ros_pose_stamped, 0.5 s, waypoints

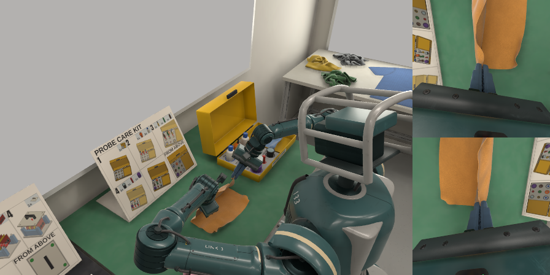R 442 -174 899, 33 32 -89, 86 28 43, 2. L 446 42 899, 34 -34 -88, -86 26 -43, 2. Base. Camera -57 705 1753, 49 -67 -56, -81 -59 0
right_pose: {position: {x: 0.4422, y: -0.1736, z: 0.8990}, orientation: {x: 0.552, y: 0.799, z: 0.235, w: 0.046}}
right_gripper: {position: 0.0016}
left_pose: {position: {x: 0.4461, y: 0.0417, z: 0.8993}, orientation: {x: -0.557, y: 0.794, z: -0.242, w: 0.042}}
left_gripper: {position: 0.0017}
base: {forward: 0.0000, left: 0.0000, turn_left: 0.000}

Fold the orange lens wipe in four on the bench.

right_pose: {position: {x: 0.4165, y: -0.1709, z: 0.8689}, orientation: {x: 0.482, y: 0.834, z: 0.257, w: 0.078}}
right_gripper: {position: 0.0000}
left_pose: {position: {x: 0.4201, y: 0.0444, z: 0.8691}, orientation: {x: -0.487, y: 0.829, z: -0.263, w: 0.079}}
left_gripper: {position: 0.0004}
base: {forward: 0.0001, left: 0.0002, turn_left: 0.000}
